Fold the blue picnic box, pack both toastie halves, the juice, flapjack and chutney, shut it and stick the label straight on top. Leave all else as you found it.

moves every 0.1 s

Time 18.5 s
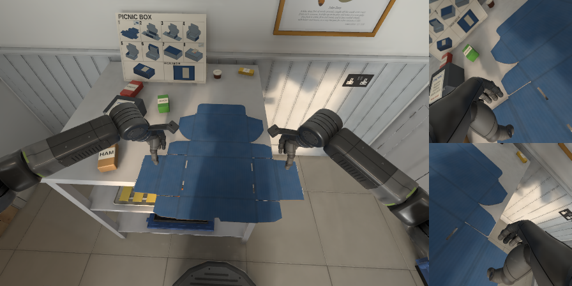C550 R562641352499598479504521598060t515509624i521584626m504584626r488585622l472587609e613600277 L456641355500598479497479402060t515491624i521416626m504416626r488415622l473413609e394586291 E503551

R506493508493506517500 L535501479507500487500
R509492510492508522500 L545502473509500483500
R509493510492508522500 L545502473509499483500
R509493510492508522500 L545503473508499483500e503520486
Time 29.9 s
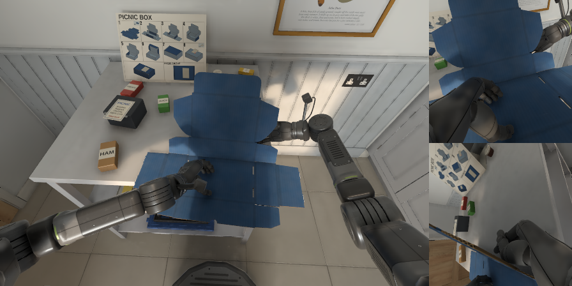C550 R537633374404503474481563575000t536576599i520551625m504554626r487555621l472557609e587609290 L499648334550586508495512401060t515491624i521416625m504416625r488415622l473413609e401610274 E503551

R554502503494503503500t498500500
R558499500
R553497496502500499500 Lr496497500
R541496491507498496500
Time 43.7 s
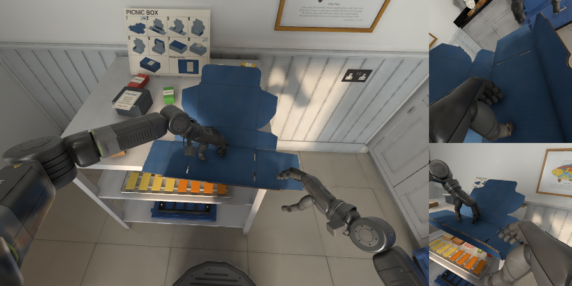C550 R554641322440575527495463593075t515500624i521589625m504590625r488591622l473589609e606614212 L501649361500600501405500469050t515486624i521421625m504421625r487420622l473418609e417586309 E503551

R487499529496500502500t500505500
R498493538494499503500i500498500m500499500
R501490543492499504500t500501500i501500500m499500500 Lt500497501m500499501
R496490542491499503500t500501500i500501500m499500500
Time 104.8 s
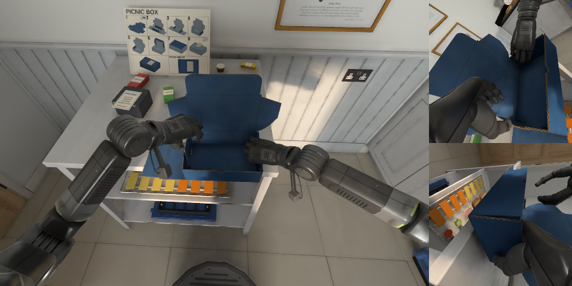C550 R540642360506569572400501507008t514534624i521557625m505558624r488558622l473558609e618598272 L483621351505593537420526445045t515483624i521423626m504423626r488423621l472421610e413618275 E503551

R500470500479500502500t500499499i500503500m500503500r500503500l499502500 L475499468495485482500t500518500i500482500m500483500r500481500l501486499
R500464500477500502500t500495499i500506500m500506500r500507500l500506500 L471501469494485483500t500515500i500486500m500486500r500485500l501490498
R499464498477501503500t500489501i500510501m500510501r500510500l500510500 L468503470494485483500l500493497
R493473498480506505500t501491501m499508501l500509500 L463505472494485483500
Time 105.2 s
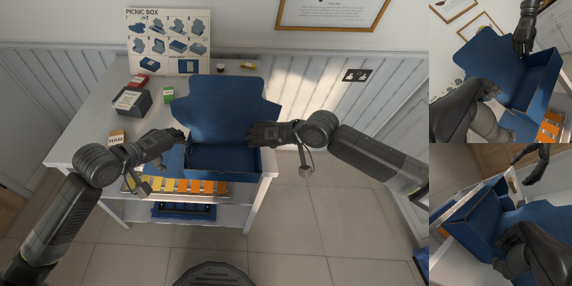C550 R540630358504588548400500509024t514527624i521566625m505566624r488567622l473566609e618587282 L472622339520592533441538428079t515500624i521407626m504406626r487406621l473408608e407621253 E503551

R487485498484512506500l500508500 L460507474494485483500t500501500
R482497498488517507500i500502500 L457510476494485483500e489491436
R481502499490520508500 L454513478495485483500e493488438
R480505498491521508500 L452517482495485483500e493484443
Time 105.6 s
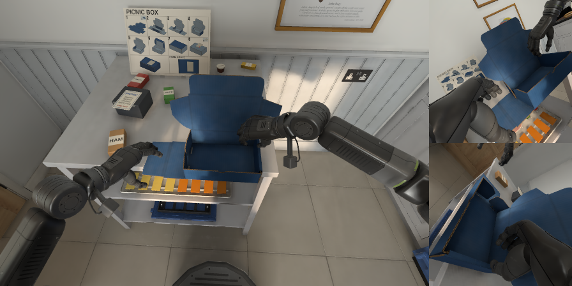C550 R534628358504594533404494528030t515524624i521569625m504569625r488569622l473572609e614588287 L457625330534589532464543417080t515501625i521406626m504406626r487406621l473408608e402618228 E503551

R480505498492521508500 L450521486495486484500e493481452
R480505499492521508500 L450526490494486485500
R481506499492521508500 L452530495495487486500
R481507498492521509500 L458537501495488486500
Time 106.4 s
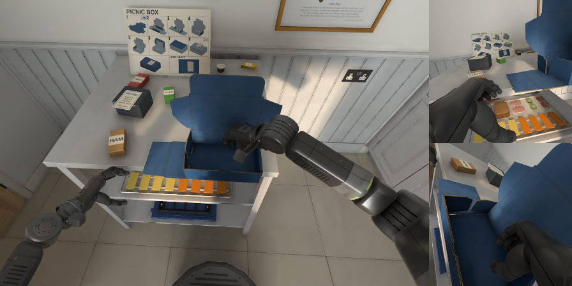C550 R518635354493599508441489580030t515524624i521569625m504569625r488569622l473572609e601602287 L429656330556574537512537408080t515501625i521406626m504406626r487406621l473408608e404614214 E503551

R487513496493519508500 L521545514497493492500
R492521498495512505500e488513495 L519527509498496495500
R497529499 L509511504
R501529499
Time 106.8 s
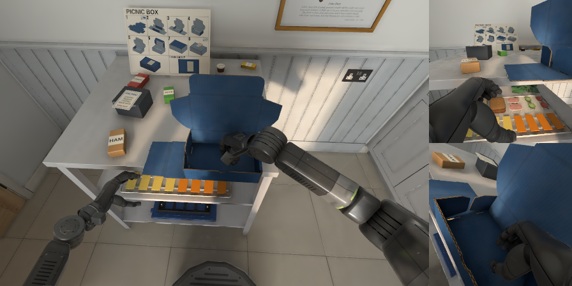C550 R515642353488599504454491588030t515524624i521569625m504569625r488569622l473572609e596608285 L435665333558572538519534408080t515501625i521406626m504406626r487406621l473408608e413621218 E503551

R500523499
R500519500
R500516500
R502511500 L501499500
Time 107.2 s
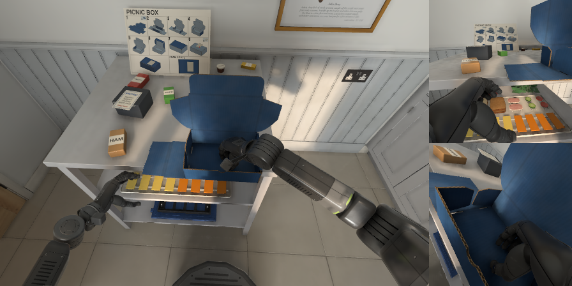C550 R515649354488599504453491588030t515524623i521569625m504569625r488569622l473572609e595610284 L434665334558572539519534408080t515501625i521406626m504406626r487406621l473408608e413621219 E503551

Rt500501501
hold
hold
hold
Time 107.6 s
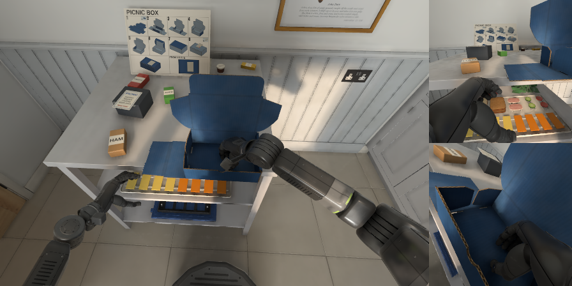C550 R515649354488599504453491588030t515524624i521569625m504569625r488569622l473572609e595610284 L435665334558572539519534408080t515501625i521406626m504406626r487406621l473408608e413621219 E503551

hold
L500500503
Rt499500501
hold
hold
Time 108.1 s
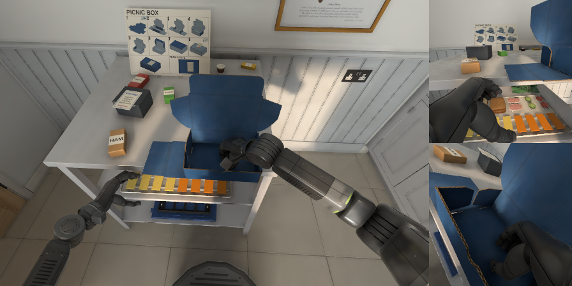C550 R515649354488599504453491588030t515524624i521569625m504569625r488569622l473572609e595610284 L434665334558572538519534408080t515501625i521406626m504406626r487406621l473408608e413621219 E503551

L515502501
R502512500 L528503501500501501500
Rt500500501 L529494501499503501500e506502499
L518482502498504502500
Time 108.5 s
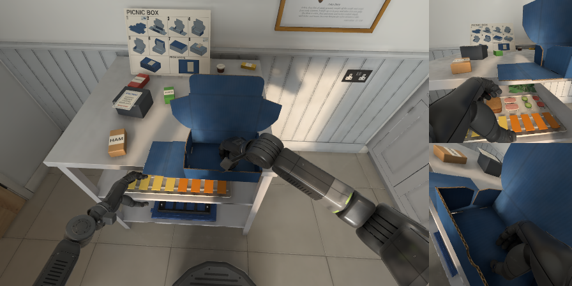C550 R515649354488599504453491588030t515524624i521569625m504569625r488569622l473572609e595610284 L442665334558572537517534408080t515501625i521406626m504406626r487406621l473408608e415622219 E503551

L508471502497505502500
L502465502497506502500
L502462504498508502500
L504462506499509503500i500499500
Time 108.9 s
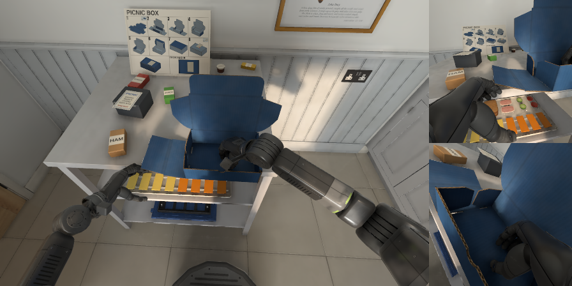C550 R515649354488599504453491588029t515524625i521569625m504569625r488569622l473572609e595610285 L444653334559575530509531405080t515501625i521406626m504406626r487406621l473408608e410620221 E503551

L509462508499511503500i500499499
L513464508500512504500
L520467509502512506500
L525472509505510508500i501498500
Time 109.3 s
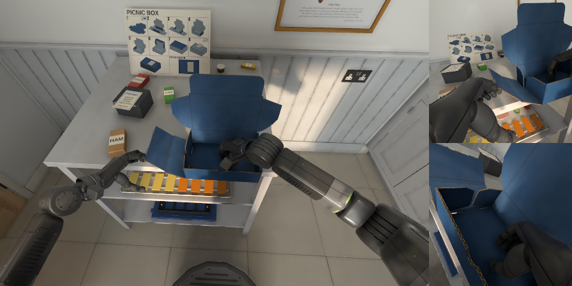C550 R515649354488599503453491588030t515524625i521569625m504569625r488569622l473572609e595610284 L449639336558578522492532405080t515501625i520407625m504406626r487406621l473408608e403618228 E503551

L528476510507510509500i501498500
L527480509508511509500
L523486509509515509500e493498525
L520490509509519509500e488493528
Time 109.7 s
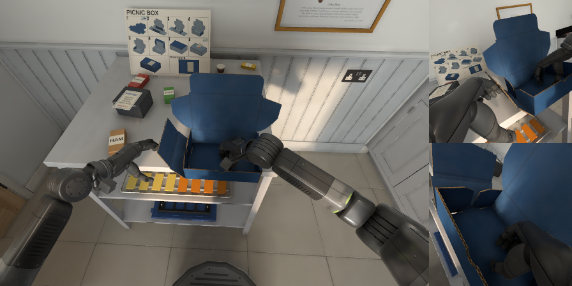C550 R514649354488599503453491588030t515524625i521569625m504569625r488569622l473572609e595610284 L458631339551583522473539412080t515501625i521405625m504406626r487406621l473408608e401618238 E503551

Rt500501500 L518493509508521509500e487490531
L518493509508521509500
L518493509508521508500
L517494509508521508500
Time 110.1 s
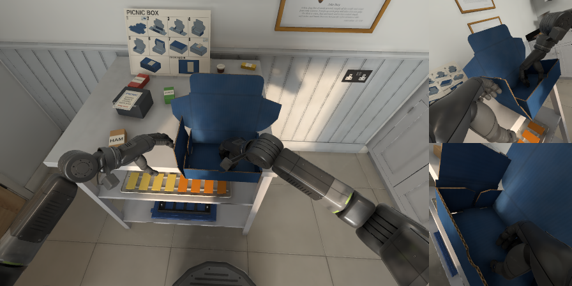C550 R515649354488599503453491588030t515524625i521569625m504569625r488569622l473572609e595610284 L465628342546587517445543428080t515501625i521405625m504406626r487406621l473408608e397614250 E503551

Rt500501500 L517498512507522507500
L517503516507522507500i501500500
R502512500 L517506518507523506500
L517507518507523507500
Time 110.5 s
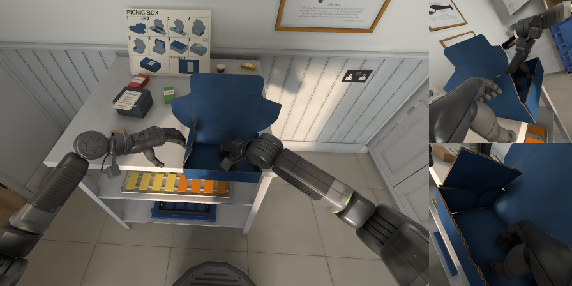C550 R515649354488599503453491588030t515524624i521569625m504569625r488569622l473572609e595610284 L471629347542590513423543453079t515501625i521407625m504406626r488406621l473408608e399613265 E503551

L514508519505522507500i500498500
L511509520503521508500i500497500
L508509520502520510500i500496500
L506510520501519511500
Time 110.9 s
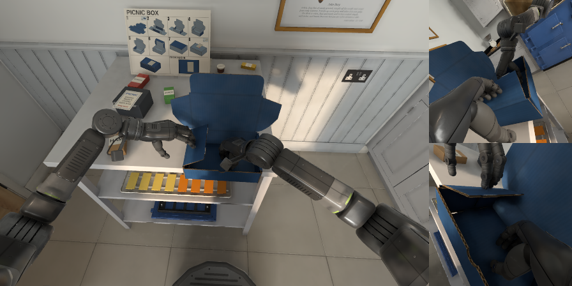C550 R515649354488599504453491588030t515524624i521569625m504569625r488569622l473572609e595610284 L475631353537592507410538478080t515501625i522406626m504406626r488406621l473408608e406610280 E503551

L504511519500516513500i499498500
Rt501500500 L503512518500514515500i499500500
L504514515501509517500i499502500
L506516512503505518500
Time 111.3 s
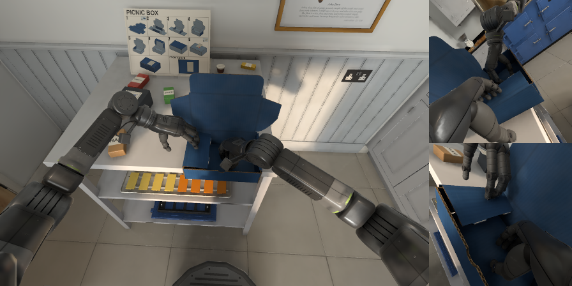C550 R514649354488599503453491588030t515524624i521569625m504569625r488569622l473572609e594610284 L476636360519598501402519500082t515501625i521404625m504404625r488406621l473408608e413604294 E503551

L507518508506502517500
L508518505507500514500m500502500
Rt499500501 L505512503506499508500i500502500m500502500
L502506502m500502500
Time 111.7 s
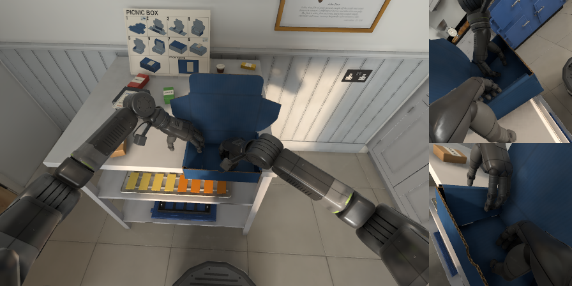C550 R514649354488599504453491588029t516524624i521569625m504569625r488569622l473572609e594610284 L478642362501600509400501503081t515501625i521404625m504405625r488406621l473407608e415603296 E503551

Li500502500m500502500
Li500502501
Li500503501
L500502501
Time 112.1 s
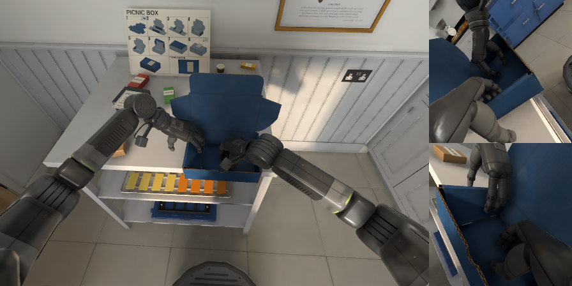C550 R514649354488599504453491588030t515524624i521569625m504569625r488569622l473572609e594610284 L478642362501600510400501503081t515501625i521405625m504405625r488406621l473407608e415603296 E503551

L502504502501500501500m500502501
L504507503503500501500
L506509503504500500500
L506509503503499500500i500502500m500501500
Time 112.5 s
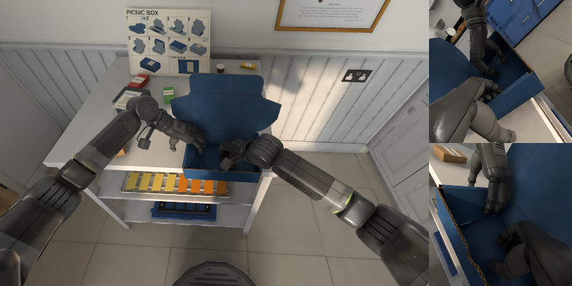C550 R514649354488599503453491588030t515524624i521569625m504569625r488569622l473572609e594610284 L479644363500599513400500503080t515501625i521406626m504407626r488406621l473407608e416604296 E503551

L504506502
L501503502501500500500
L500501501m500499500
Rt499500501 L500500501500500500500
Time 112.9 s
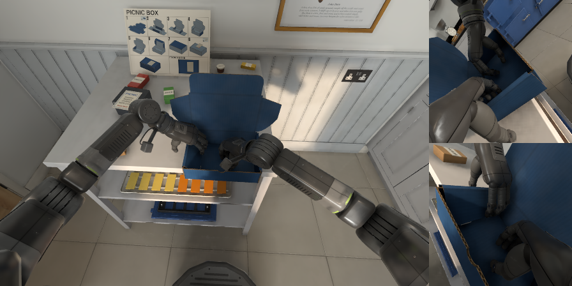C550 R514649354488599503453491588030t515524624i521569625m504569625r488569622l473572609e594610284 L480645363501599515400500503079t515501625i521407625m504407626r488406621l473407608e416605295 E503551

Li500501500
Lt500499500i500499500r500501500l499500500
Lt502484500m500515500r500516500l496500500
Lt504468500m499513501r498515501l496513504
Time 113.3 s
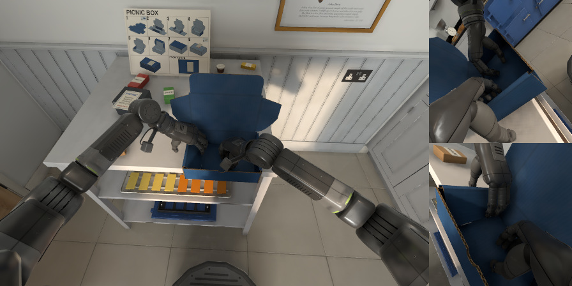C550 R514649354488599503453491588030t515524625i521569625m504569625r488569622l473572609e594610284 L480645363500599514400500502076t515497625i521405625m504408626r487410622l472409609e417605295 E503551

Lt503472501i500508500m500505499r497511502l498517504
Lt502476500i500518501m500514499r496508503l498515503
Li502510502m500509502r495509502l498510501
Lt501492499i502508502m498508503r496509502l498506500
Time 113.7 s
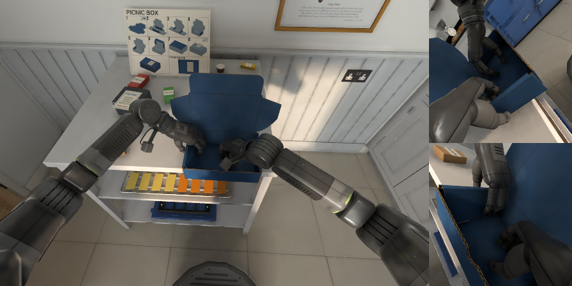C550 R514649354488599503453491588029t515524625i521569625m504569625r488569622l473572609e594610284 L481645363500599515400500503033t519467626i521417626m504419626r483421624l468426613e417605295 E503551

L499501502t500493498i501508501m498509502r500511501l500504500
Lt500490496i500510501m498509502r501509500l502505499
Lt499490496i499511500m500509502l502506499
Lt499488495i499512499m501511500l502505499
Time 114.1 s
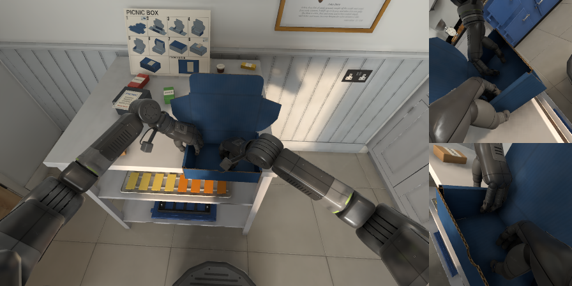C550 R514649354488599503453491588030t515524625i521569625m504569625r488569622l473572609e594610284 L480645363500599515400500503022t519464625i523426628m501427630r481429626l468433612e417605295 E503551

Lt498484494i499514498l503508498
Lt498480492i499514498l504509498
hold
Rt498500500 Lt495496499i499506499m501501499r502499499l503502498
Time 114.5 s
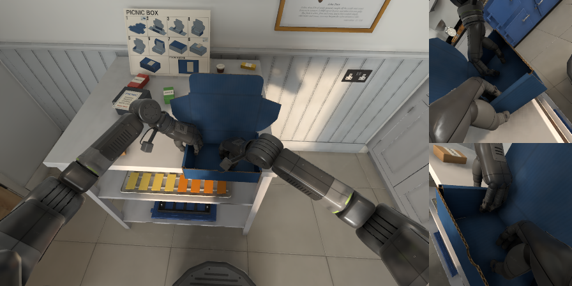C550 R514649354488599503453491588029t515525625i521569625m504569625r488569622l473572609e594610284 L481645363501599514400500503019t518465625i522431628m502430631r481431626l470438611e417605295 E503551

Lt494492499i499512497m502509496r506512496l504507498
Lt494486497i499511497l503507498
Lt496480495m502508497
Lt497474491m501505498r502507498
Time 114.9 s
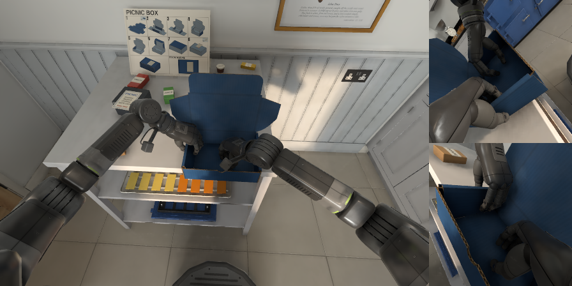C550 R514649354488599503453491588029t515525624i521569625m504569625r488569622l473572609e594610284 L481645363501599514400500503018t514467626i522434628m503434629r486436624l471440610e417605295 E503551

Rt498499501 Lt497474490
Lt495476491m501505498l502505498
hold
hold
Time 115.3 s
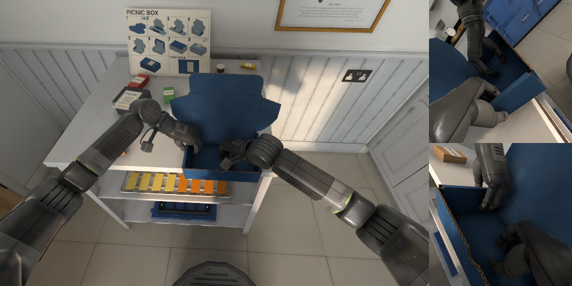C550 R514649354488599504453491588029t515525624i521569625m504569625r488569622l473572609e594610284 L480645363500599515400500503014t514464626i522435627m504434628r487436624l471440610e417605295 E503551

Rt499499501
hold
Rt499498500
hold
hold
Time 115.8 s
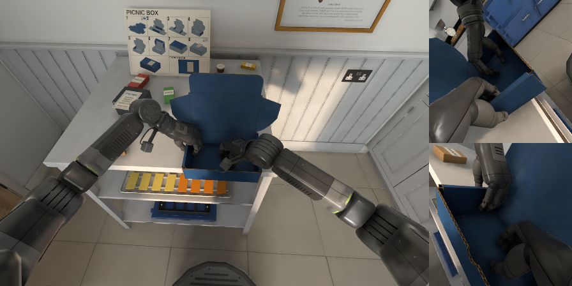C550 R514649354488599504453491588029t515525624i521569625m504569625r488569622l473572609e594610284 L480645363500599515400500503014t513464626i522435627m505435628r487436624l471440610e417605295 E503551

L500500502502499500500t502487496i499511497m500509496r501507497l502502500
L500500502504499500500t504471488i499520493m500513494r501509497l502503499
L500500502505499499500t506457477i498527489m500516492r501510496l502504499
L500499501505499499500t506454473i498526489m500514494l501504499
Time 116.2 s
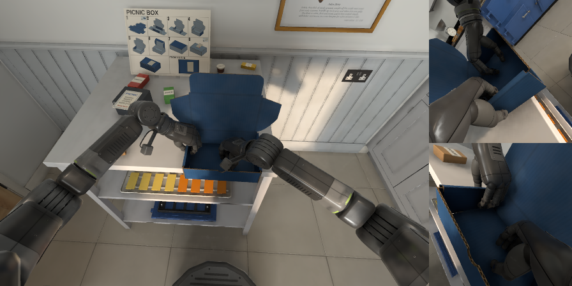C550 R514649354488599503453491588029t515524624i521569625m504569625r488569622l473572609e595610284 L480646363500598519400500502003t515461625i521443625m504442625r487441622l472441609e416605294 E503551

Rt499498501 L502499501505500499500i498520491m500511495r501507497
L502498501505500499500l501504499
Lt506458475
Ll502505499
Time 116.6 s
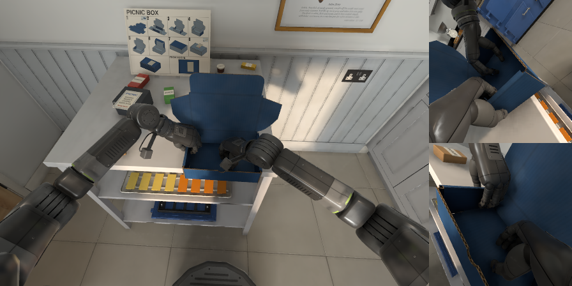C550 R514649354488599504453491588029t514525624i521569625m504569625r488569622l473572609e595610284 L480646363500597524400500503003t514460625i520442625m503441625r487441622l471441610e415606292 E503551

hold
Rt500498502
hold
Lt502477490i500510496m501506497r500503499l501503499
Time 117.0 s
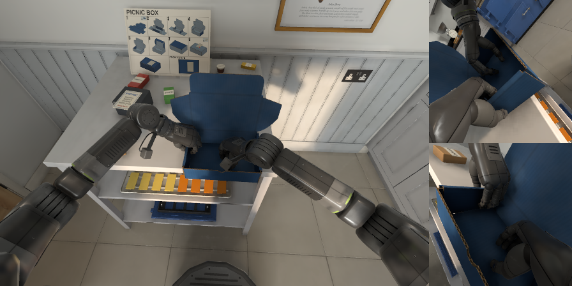C550 R514649354488599504453491588029t515525625i521569625m504569625r488569622l473572609e595610284 L480646363500597524400499503003t514460625i520442625m503441625r487441622l471441610e415606292 E503551

Lt500499500i500501500m500501500r500500501l500499500
Lt500501500i500499500m500499500r500499500
Rt500497500 Lt500501500i500498500m500498500r500498500l500498500
Lt500500499i500498500m500497500r500497499l500497500
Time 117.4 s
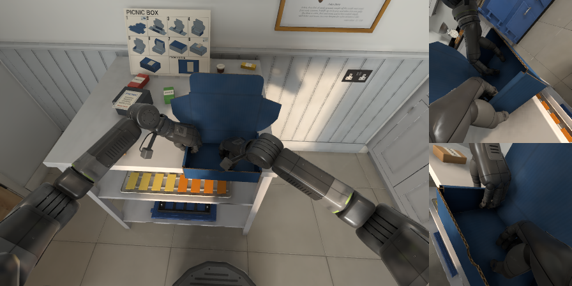C550 R514649354488599504453491588029t515525625i521569625m504569625r488569622l473572609e595610284 L480645363501597524400500502009t515464626i520441625m504440625r487439622l471440610e414606292 E503551

L501500501t500500499i500497500m500497500r500497500l500497500
Lt500506499i500496500m500496500r500497500l501495500
Lt500506499i501498500m500499500r500499500l501497500
Lt500504499i501500500m500501500r500501500
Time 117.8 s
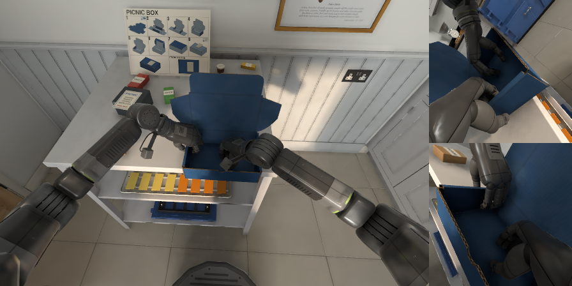C550 R514649354488599504453491588029t515525624i521569625m504569625r488569622l473572609e594610284 L481645363501597524400500502018t515469624i520437625m504437625r487437622l472435610e414606292 E503551

Lt500501500
L500500500502500500500t500499500l500501499
L500500500504500500500
L500501501508500500500
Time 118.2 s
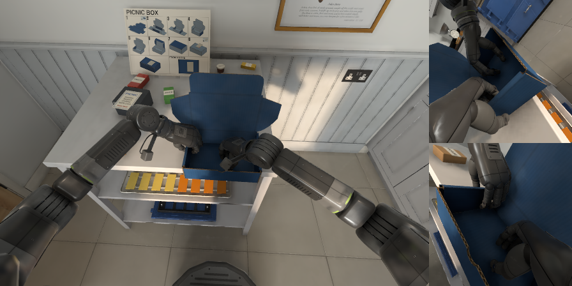C550 R514649354488599504453491588029t515525624i521569625m504569625r488569622l473572609e594610284 L480645363501596527400500502016t515469624i521438625m504438625r487438622l472436609e414607291 E503551

L500502501514500500500t500499500
L500501500518500500500
L500501500519500499500
Rt499497500 L501501500519500499500
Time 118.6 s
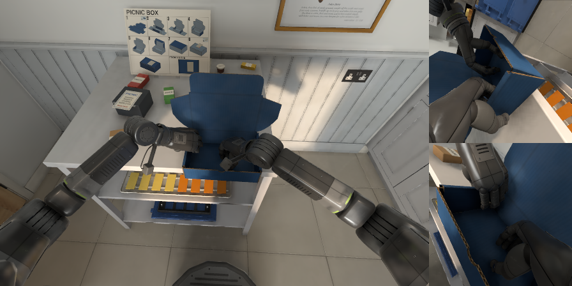C550 R514649354488599504453491588029t515525624i521569625m504569625r488569622l473572609e595610284 L481645364501587550400500502015t515468624i521438625m504438625r487438622l472436609e410610285 E503551

L500502501519500499500
L501502500518500499500
L500501501517500500500
L500501501517500500500
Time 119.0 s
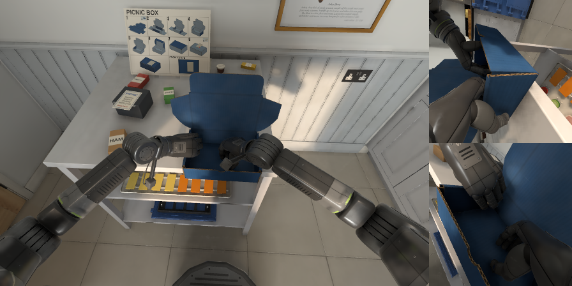C550 R514649354488599504453491588029t515524623i521569625m504569625r488569622l473572609e595610284 L481645365501572569400500502015t515468624i521438625m504438625r487438622l472436609e407613276 E503551

Rt499497502 L500501501517500499500
L501502501513500499500
L501501501
Rt500496501
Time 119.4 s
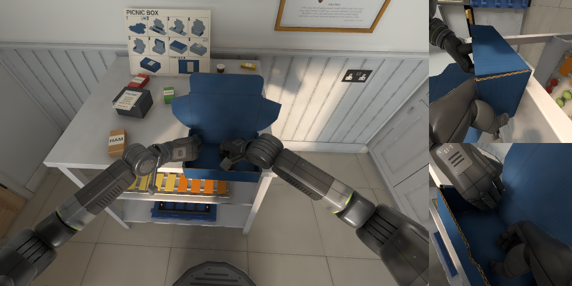C550 R514649354488599504453491588029t515525624i521569625m504569625r488569622l473572609e595610284 L481645366502561579400500502015t515468624i521438625m504438625r487438622l472436609e407615271 E503551

hold
hold
hold
L500502501t500499500r500503500l500503500
L500502502t501491498i500505499m501502499
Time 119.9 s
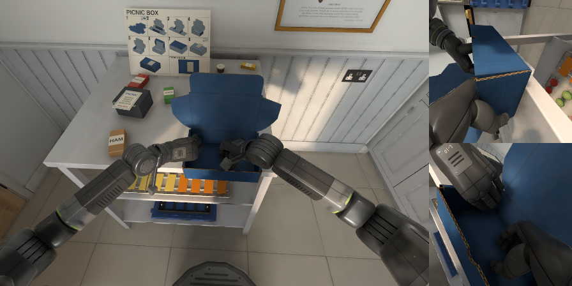C550 R514649354488599504453491588029t515525624i521569625m504569625r488569622l473572609e595610284 L481645366502561579400501502014t515468624i521438625m504438625r487439622l472437609e407615271 E503551

L500503502t500498500i500502500m500502500l500501500
L500503502t501493498i500503499m500502499r500503500l500502500
L500505502t502483493i500507497m500504498l500503500
L499508502t503475489i500512495m501506497
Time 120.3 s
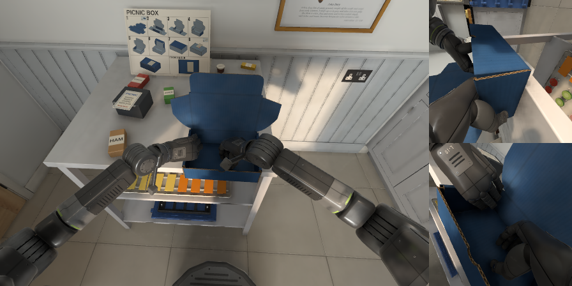C550 R514649354488599504453491588029t515525624i521569625m504569625r488569622l473572609e594610284 L480645366502561579400500502006t515463623i521443624m504442624r487442622l472440609e407615271 E503551

Rt500495501 L500510502t502482493i500508497m500504499r501505498
L500512502t502480492i499508497r501506498
L500514502t503481492i499507497
L499514502t503482493i499506498r501504498
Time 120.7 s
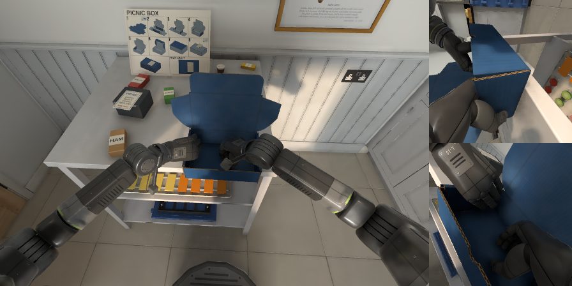C550 R514649354488599504453491588028t515526624i521569625m504569625r488569622l473572609e594610285 L481645367502562579400501501005t514463623i521444624m504443624r487443622l472441609e407616272 E503551

L499514502t503484494i500505498m500501499r501503499
Rt500494502 Lt503485494
Lt503486495i500504499
Lt503487495m501501500
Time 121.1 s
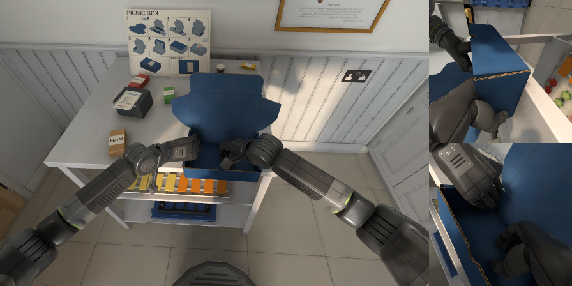C550 R514649355488599504453491588028t515526624i521569625m504569625r488569622l473572609e594610285 L480646367502562578400501501005t514463623i521444624m504442623r488442622l472441609e407615273 E503551

Rt500493501 Lt503485495
hold
Lt503486495
Rt500493501
R502511500 L499512502t503489497i500503499
R502510501500501499500t500493501 L500510502t503491497i500502499m499500500r500503499
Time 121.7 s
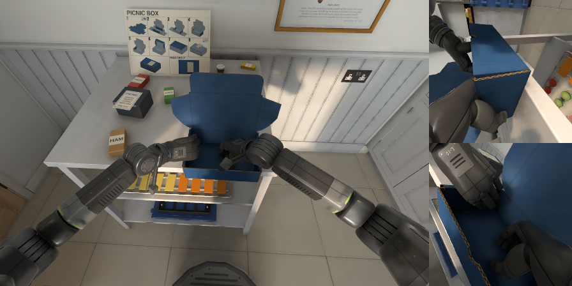C550 R514649355488599504453491588029t515525624i521569625m504569625r488569622l473572609e594610285 L481646367501562578400501501006t514463623i521444624m505442624r488442622l472441609e407615273 E503551

R502508503 L500507502t502492498i500501500
R502507503500501500500t500493501 L500504502t502493498m500499500
R502506507500501500500 L500503506t502494498r500502499
R503505513 L501502512i500501499
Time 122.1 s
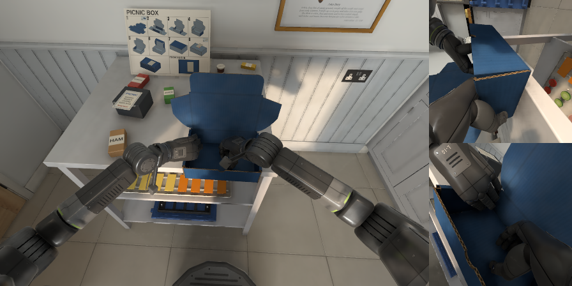C550 R514649355488599504455491589033t516521625i521569625m504569625r488569622l473572609e594610285 L481645366502562578400500502007t514464623i521443624m504441624r487442622l472441609e407615272 E503551

R503505520t498497501 L501502520
R504506525t497501500 L501502526t501494499m500501501l500501500e510499515
R504506527t495503500 L501502528501499500500t501495499i500502500m500501500l501500500e512498517
R504506527t495505499 L501502528e511497518
